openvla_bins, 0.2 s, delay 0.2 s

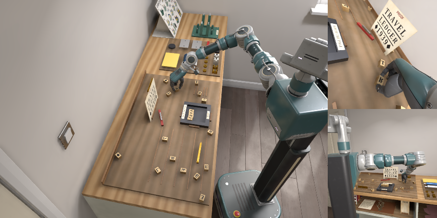R 83 -134 1623, 3 66 75, -92 32 -24, 13, tips 15 27 125, 15 66 126, 7 43 73, -10 40 65, -21 40 59. Base. Camera 2030, -2 -66 -75

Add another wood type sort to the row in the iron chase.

129 119 113 128 121 119 0 127 128 129 128 128 128 128 128 126 128 128 127 128 128 127 128 128 128
